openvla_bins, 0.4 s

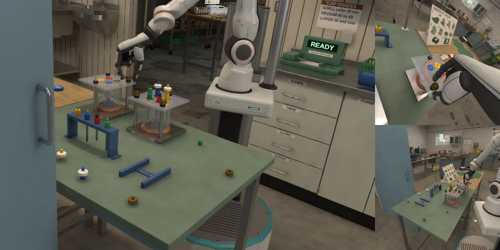R -259 -218 1638, -11 92 38, -99 -12 -1, 16, tips 12 40 177, 32 90 179, 10 63 99, -14 58 88, -31 58 79. Base. Camera 611, 11 -92 -37

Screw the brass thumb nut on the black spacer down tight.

128 128 128 128 128 128 0 130 138 127 128 118 127 128 128 128 128 128 128 128 128 128 128 128 128
